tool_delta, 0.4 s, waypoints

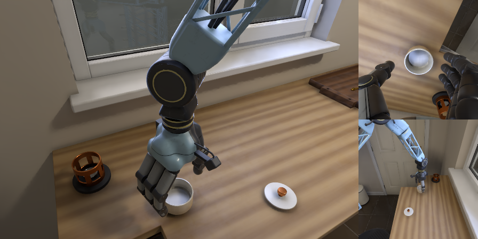R -1 438 335, 0 100 0, -75 0 -66, 113, tips 0 -70 176, 30 67 178, 0 67 179, -30 67 178. Base. Camera 522, 0 60 80, 100 -1 0

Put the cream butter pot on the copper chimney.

R498502527500500500477t500512500i500486500m500488500r500486500
